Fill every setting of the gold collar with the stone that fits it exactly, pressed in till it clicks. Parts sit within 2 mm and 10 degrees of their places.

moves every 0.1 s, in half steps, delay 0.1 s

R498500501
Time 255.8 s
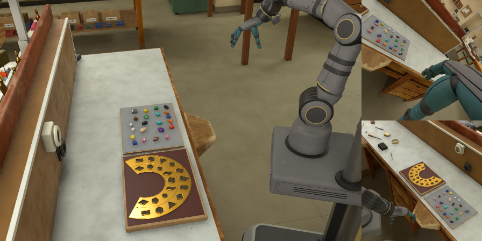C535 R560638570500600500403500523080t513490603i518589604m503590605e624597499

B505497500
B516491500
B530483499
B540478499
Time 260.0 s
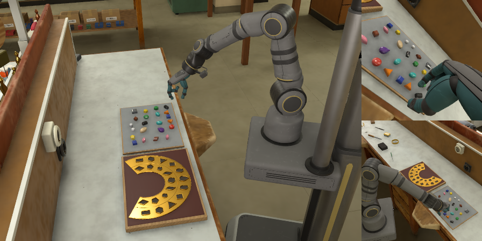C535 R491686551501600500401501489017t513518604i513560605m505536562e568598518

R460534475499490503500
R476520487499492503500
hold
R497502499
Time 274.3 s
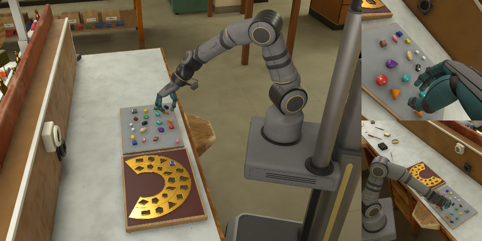C535 R483691547501600500402500483019t513523604i520554605m505555605e561601515

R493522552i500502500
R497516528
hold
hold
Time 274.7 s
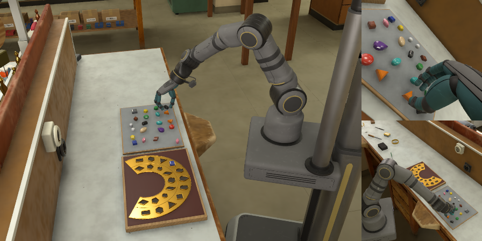C535 R483694554500600500401500483021t513522604i520556605m505556605e556604517

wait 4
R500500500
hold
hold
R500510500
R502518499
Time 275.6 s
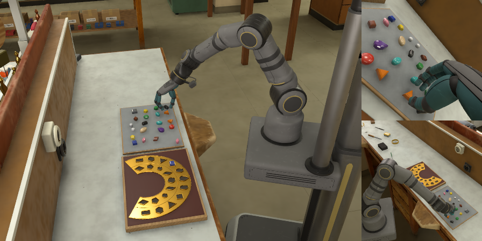C535 R483694553500600500401500483021t513522604i520556605m505556605e556604517

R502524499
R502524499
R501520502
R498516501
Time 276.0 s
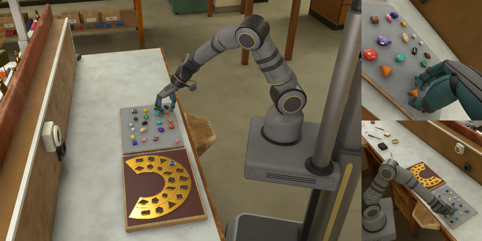C535 R483698553500600500401500483021t513522604i520556605m505556605e554605518

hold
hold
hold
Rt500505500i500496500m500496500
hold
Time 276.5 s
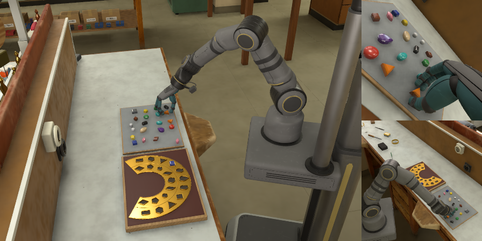C535 R483699553500600500401500483021t513522604i520556605m505556605e554605518

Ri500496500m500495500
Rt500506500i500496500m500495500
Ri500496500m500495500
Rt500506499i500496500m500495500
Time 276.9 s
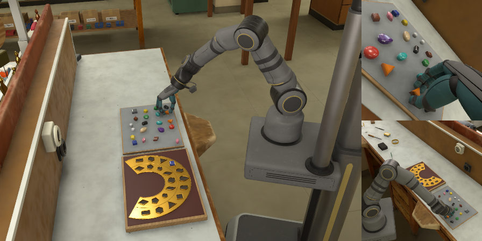C535 R483699553501600500401500483012t513525605i520550605m505549605e554605518

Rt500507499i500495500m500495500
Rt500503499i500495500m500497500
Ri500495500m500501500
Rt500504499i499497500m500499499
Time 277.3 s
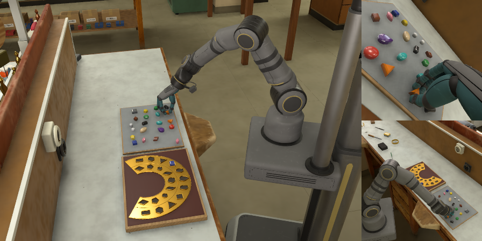C535 R483699553500600500401500483008t513526605i521546606m505547606e554605518

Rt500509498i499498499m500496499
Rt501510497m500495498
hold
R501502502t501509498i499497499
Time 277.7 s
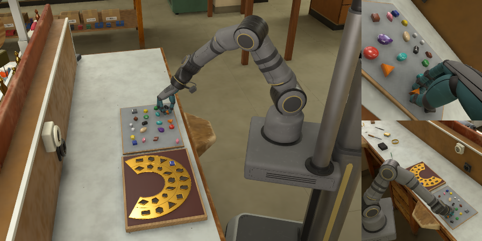C535 R483699553500600500401500483006t513528605i520546606m506546605e554605518

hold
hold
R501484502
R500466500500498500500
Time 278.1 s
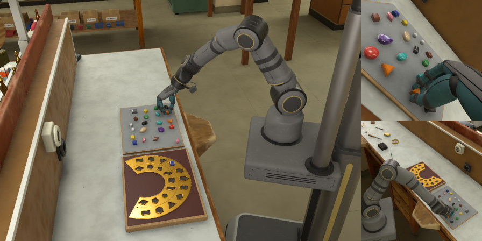C535 R483699553500600500401500483006t513528605i520547606m506547606e554605518

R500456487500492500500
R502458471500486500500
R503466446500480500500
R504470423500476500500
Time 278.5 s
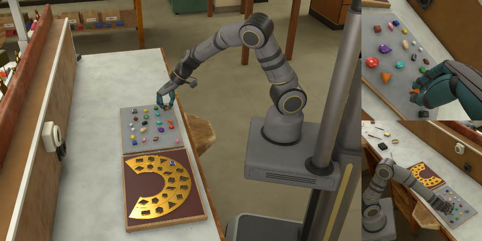C535 R483691548500600500403500476006t513528605i520547606m506547606e559602517

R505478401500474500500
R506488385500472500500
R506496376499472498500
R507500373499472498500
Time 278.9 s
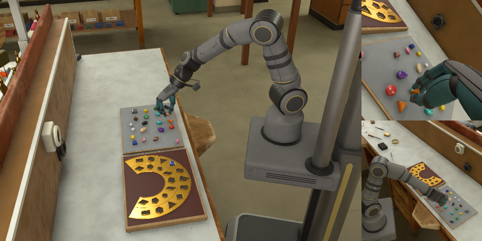C535 R484689529500600501408500461006t513528605i520547606m506547606e566599514

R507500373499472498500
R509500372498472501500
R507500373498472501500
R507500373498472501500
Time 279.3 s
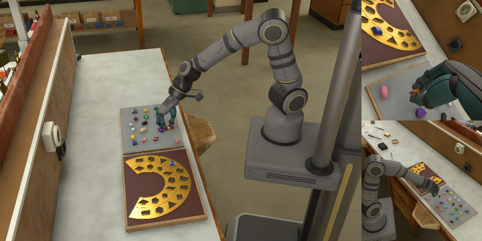C535 R486689507500600500416500446006t513528605i520547606m506547606e569598511

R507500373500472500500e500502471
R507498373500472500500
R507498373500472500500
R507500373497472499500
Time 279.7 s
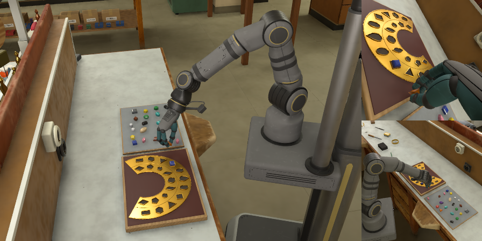C535 R487689484500600501427501432006t513528605i520547606m506547606e569598506

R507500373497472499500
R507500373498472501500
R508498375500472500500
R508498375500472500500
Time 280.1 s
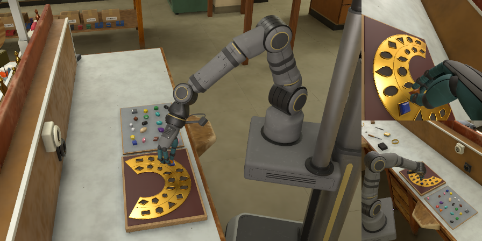C535 R488689461500600501439501421006t513528605i520547606m506547606e566601500

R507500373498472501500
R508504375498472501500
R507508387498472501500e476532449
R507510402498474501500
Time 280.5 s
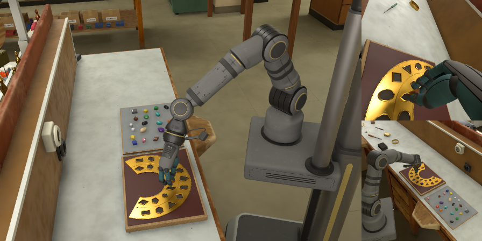C535 R490690439500600501454501411006t513528605i520547606m506547606e562605492

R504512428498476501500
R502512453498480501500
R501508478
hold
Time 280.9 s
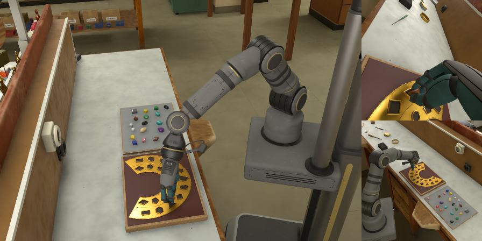C535 R490692429500600500465500406006t513528605i520547606m506547606e558609487

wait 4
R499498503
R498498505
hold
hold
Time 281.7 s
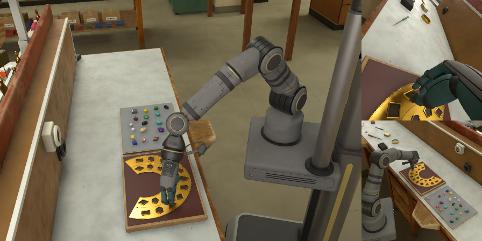C535 R490692429500600500465500406006t513528605i520547606m506547606e558609487

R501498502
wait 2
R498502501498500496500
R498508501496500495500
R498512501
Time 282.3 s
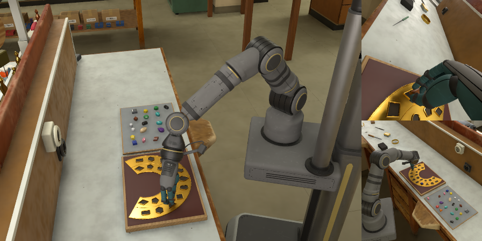C535 R490693429501600499466500406006t513528605i520547606m506547606e557610487

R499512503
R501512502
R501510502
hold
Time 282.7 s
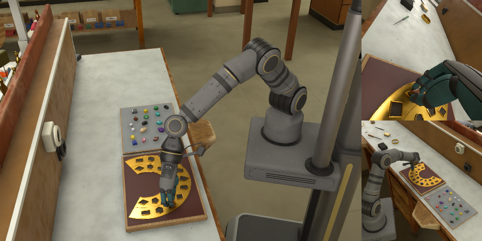C535 R490695429502600498466499406006t513528605i520547606m506546605e556611487

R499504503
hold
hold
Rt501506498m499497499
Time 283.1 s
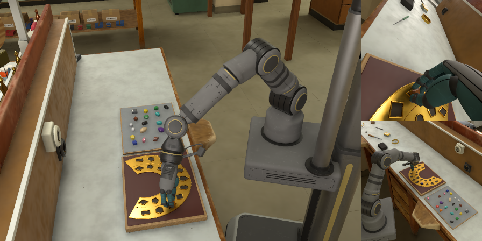C535 R490695428502600498466499406006t513528605i520547606m506546605e556611487

R499502503t500502500i500499500m500499500
R499500503t500499500i500501500m500501500
Rt500499500i500502500m500502500
R500496504t500499500i500502500m500503500
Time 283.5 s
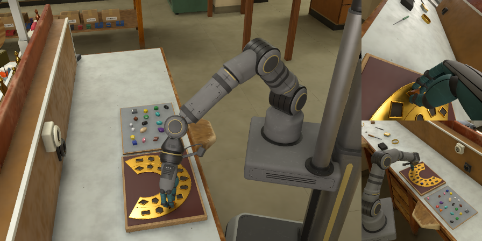C535 R490695429502600498466499406009t513526605i520548606m505547605e556611487

R501492502502500499500t500498500i500503500m500503501
R501482502506500499500t500495499i500507499m501507500
R499474503513500499500i500510499m500510500
R499476516516500497500t500498500i500506500m500506500
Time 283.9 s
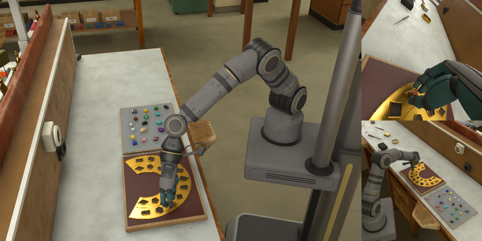C535 R490693429502600502466502406019t513522605i520554605m506554605e557610486

R495486527518500496500
R497496526t500501500i500499500
R498498514506500499500
hold
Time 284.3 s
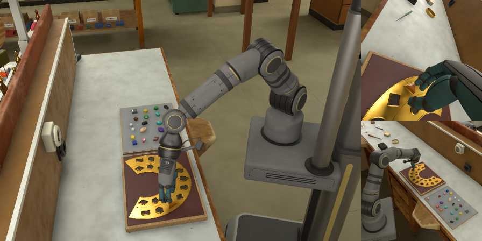C535 R490691432504599510466510407021t513522605i520556605m506556605e558610486

hold
hold
R500504504
R500508504
R500514504
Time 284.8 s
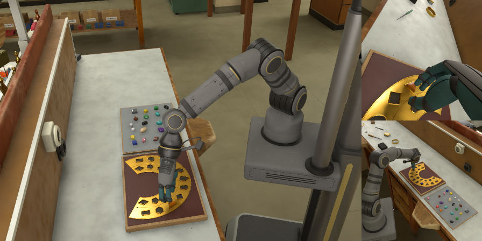C535 R490692433504599510466511407021t513523605i520556605m506556605e558610486

R499516503
R499518503
R499520503
R500522504i500502501
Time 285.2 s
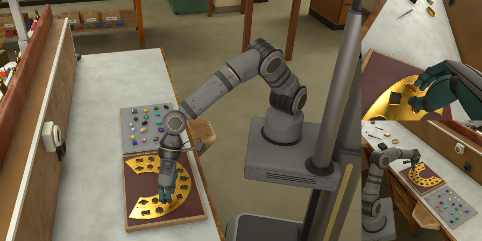C535 R489692432503600509465509407020t513523605i520554604m506556605e558611486

R500522504
Ri500504502
R499522507i500505502
hold
Ri500507503
Ri500508503
R499518507
R499504507i500509503
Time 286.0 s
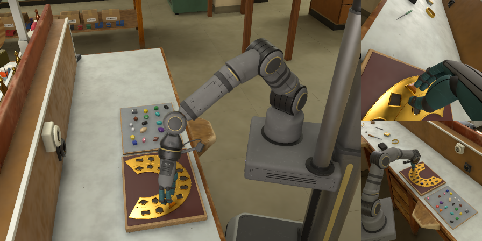C535 R490692432503600508466508407019t513523605i519553604m506556605e557611486

R498488510i501509503
R499482521504510498500i501509502
R498482534500520500500i501508501
R498484558498534501500i500498499
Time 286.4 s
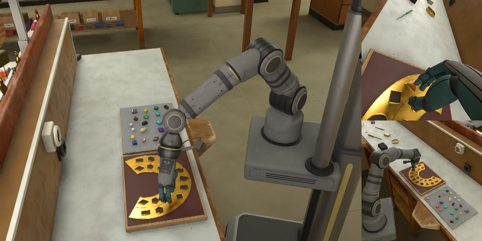C535 R489691434504599509463510408024t513523605i520561607m506556605e559609487

R499488582499540503500i500495498
R497492607499546503500i500494498e539464537
R498496623498548501500
R495498632498548501500
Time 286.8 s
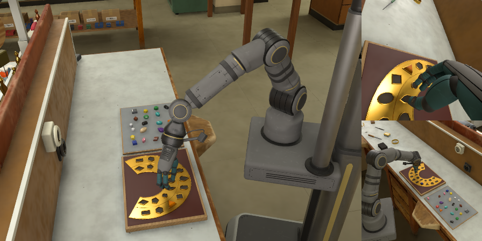C535 R489689446505600507445509417022t513523605i520557605m506556605e564604492

R496500634498548501500
R497500636499548503500
R497500636499548503500
R496500634499548503500
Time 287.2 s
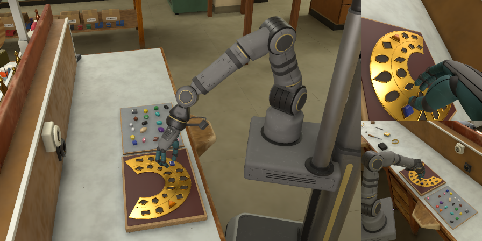C535 R488689472505600504420506440021t513523605i520556605m506556605e571599502

R496500634499546503500
R496500634499546503500
R495500635499548503500
R493500636501548502500
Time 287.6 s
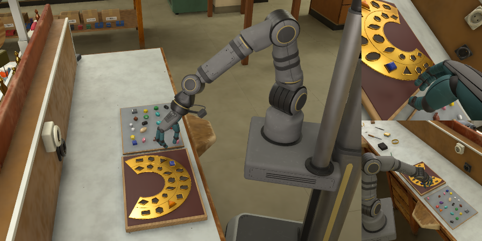C535 R488689495504600501407504465021t513523605i520556605m506556605e574597509

R490500635501548502500
R492504634502548504500
R495508632502548504500
R501514621502548504500e480504496
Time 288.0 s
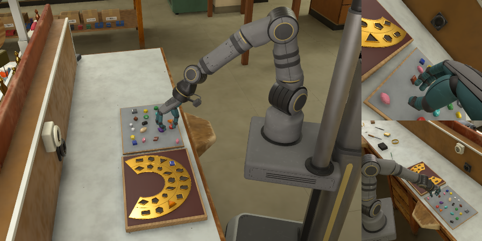C535 R486689518503600500400503494021t513523605i520556605m506556605e574597511

R502520605502546504500e475506489
R502524576502540504500
R500522553501534502500
R500514529501522502500
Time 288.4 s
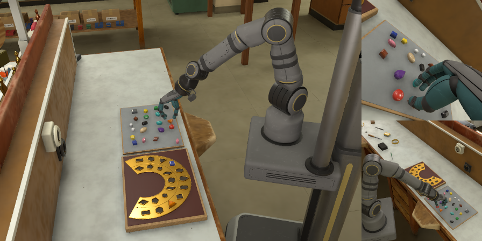C535 R487692534501600500402501518021t513523605i520556605m506556605e571597510

hold
hold
hold
hold
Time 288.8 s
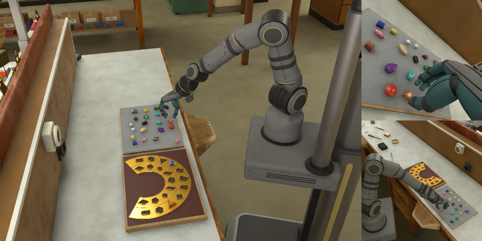C535 R487694538500600500404500527021t513523605i520556605m506556605e569598509

hold
R500502500
R499502498
hold
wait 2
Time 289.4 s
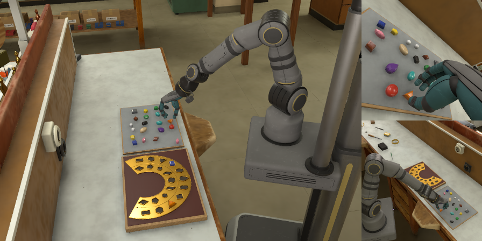C535 R487694537500600500404500527021t513523605i520556605m506556605e569598509

R501508502
R502516504
R502524504
R502524504
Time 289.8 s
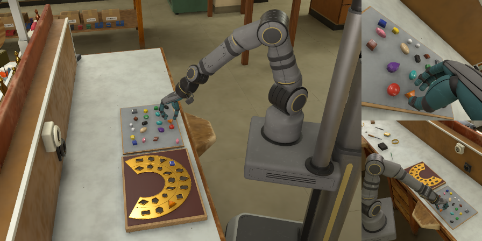C535 R487696538500600500404500527021t513523605i520556605m506556605e568598510

R501520502
R500514500
R500508500
hold
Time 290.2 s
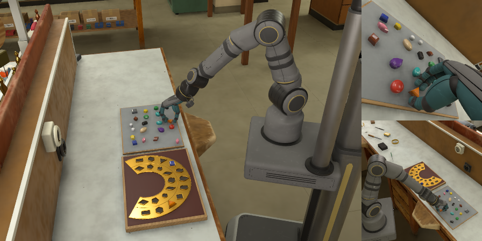C535 R487699537500600500404500527021t513523605i520556605m506556605e566599512

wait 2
Rt499502500i500498500m500497500
Rt499504500i500496500m500495500
Ri500496500m500495500
Rt499505500i500496500m500495500
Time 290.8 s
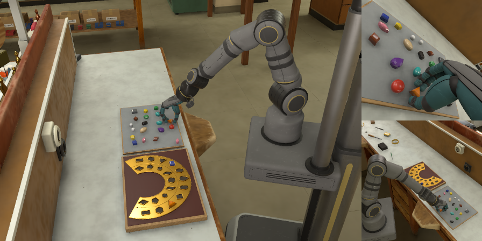C535 R487699537500600500404500527018t513523605i520554605m506554605e566599512

Rt500506500i500496500m500495500
Rt499507500i500495500m500495500
Rt499508499i500495500m500494500
Rt499509499i499495500m500494500
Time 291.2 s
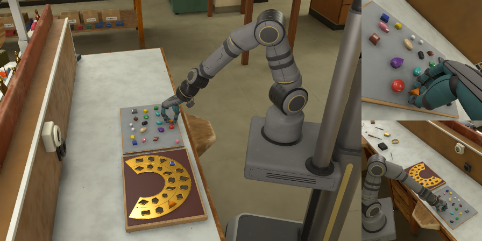C535 R487699537500600500404500527010t513525606i521549605m506547606e566599512

Rt499506499i499498500m500499500
Rt500510497i499498499m499499498
Rt500512497m499498498
Rt500514496i499496498m500496498
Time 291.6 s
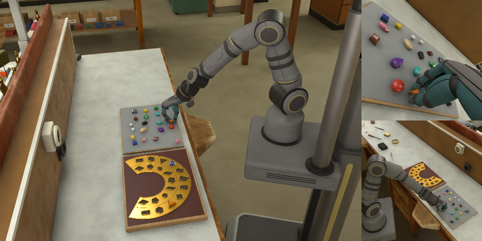C535 R487699537500600500404500527007t513526606i520547606m505545605e566599512

Rt500512497i499496499
Rm500497499
hold
hold
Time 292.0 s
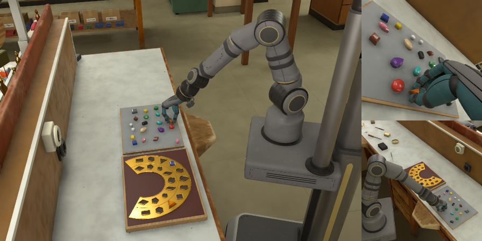C535 R487699538500600500404500527006t513527606i520547606m506545605e566599512

R496484500
R495466498
R493456485500506500500
R495460469500514500500
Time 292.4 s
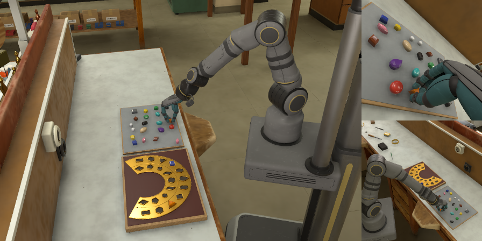C535 R487696537500600500404500527005t513528605i520548606m505545606e569598509

R493468442500522500500
R491470418500528500500e522522386
R490478392500530500500
R490486374501532502500
